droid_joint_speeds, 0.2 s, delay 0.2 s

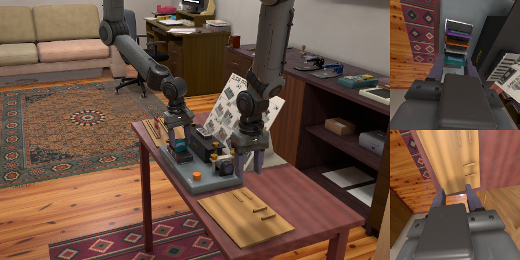R joints -1 76 -72 105 -19 -29 15, 129 -421 172, 0 0 -100, 99 -17 0, 50. L joints -2 14 -76 82 10 -66 148, 141 -18 104, 9 -2 -100, 98 -17 9, 49. Torso joints 728. Base. Camera -540 -1175 718, 50 77 -39, 84 -54 1

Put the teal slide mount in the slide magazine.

[0.00, 0.00, 0.00, 0.00, 0.00, 0.00, 0.00, 0.46, -0.08, -0.10, 0.27, -0.14, -0.23, 0.01, -0.04, 0.50, 0.000, 0.000, 0.000, 0.00]
